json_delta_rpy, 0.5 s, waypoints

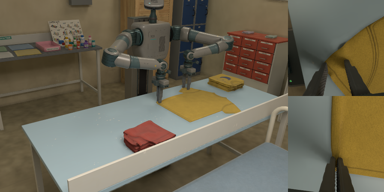R 477 -244 14, 0 0 -100, 100 2 0, 4. L 380 104 15, 0 0 -100, 100 2 0, 40. Base. Camera 1806 -1352 779, -74 55 -39, 58 81 3

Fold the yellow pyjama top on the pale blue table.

{"right": {"position": {"x": 0.0, "y": -0.5, "z": -3.0}, "rotation": {"roll": 0.0, "pitch": 0.1, "yaw": -0.1}}, "left": {"position": {"x": 3.1, "y": -0.4, "z": -2.9}, "grip": 0.29}, "base": {"forward": -0.1, "left": -0.1, "turn_left": 0.0}}
